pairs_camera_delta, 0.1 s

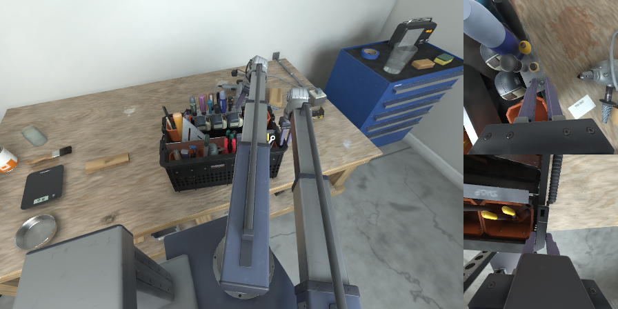R 236 -57 934, 0 63 78, 99 -13 10, 21. L 31 -254 1071, -36 53 77, 16 -77 61, 15. Camera 934, 0 -62 -78

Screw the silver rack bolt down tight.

R: position x=+0 y=-1 z=+0 rotation rx=+0.1 ry=+0.0 rz=-0.1 grip=-3 | L: position x=+1 y=+1 z=+0 rotation rx=+0.0 ry=-12.2 rz=-15.2
